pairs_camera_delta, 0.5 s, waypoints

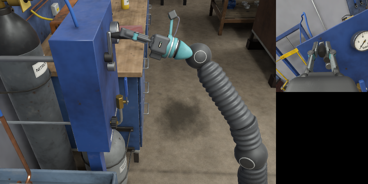R -38 -180 763, -95 -30 -1, 6 -23 97, 23. Camera 1711, -3 -79 -61

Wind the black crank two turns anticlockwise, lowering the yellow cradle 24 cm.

position x=-3 y=+67 z=-40 rotation rx=+40.4 ry=+2.3 rz=-5.3 grip=-22
